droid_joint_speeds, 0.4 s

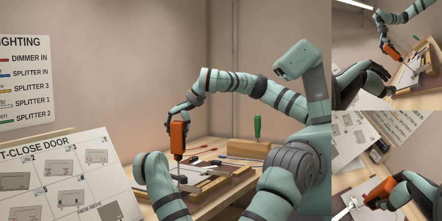R joints 124 33 -71 91 108 -97 103, 511 98 224, 0 7 -100, 96 27 2, 36, tips 13 14 104, 17 62 105, 3 62 105. L joints 17 48 33 124 126 -83 -2, 444 289 147, 39 -51 -77, -47 61 -64, 22, tips 13 -22 104, 18 -56 105, 4 -57 106. Torso joints 163. Base. Camera -233 1136 490, 60 -79 -15, -80 -60 -2

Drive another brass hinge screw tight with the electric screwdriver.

[0.00, 0.00, -0.01, 0.00, 0.02, -0.01, 0.03, 0.74, 0.000, 0.000, 0.000, 0.000, 0.000, 0.000, 0.000, 0.000, 0.000, 0.00, 0.00, 0.00, 0.00, 0.00, 0.00, 0.00, 0.73, 0.000, 0.000, 0.000, 0.000, 0.000, 0.000, 0.000, 0.000, 0.000, 0.000, 0.000, 0.000, 0.000]
